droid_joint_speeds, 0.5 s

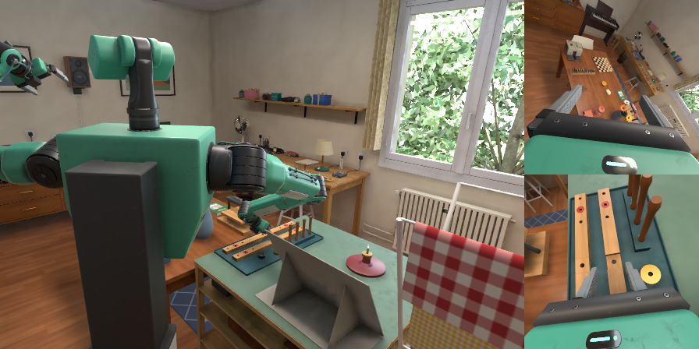R joints 64 36 -102 83 -152 74 117, 673 -310 68, 47 -46 -76, -71 -70 -1, 51. L joints 17 85 39 117 -96 84 52, 467 516 746, 90 0 -44, 19 -89 41, 110. Torso joints 801. Base. Camera -722 -315 786, 96 3 -29, 4 -100 3

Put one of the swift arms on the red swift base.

[0.00, 0.01, 0.00, 0.01, 0.00, 0.00, 0.00, 0.54, 0.00, 0.00, 0.00, 0.00, 0.00, 0.00, 0.00, 0.00, 0.000, 0.000, 0.000, 0.000]
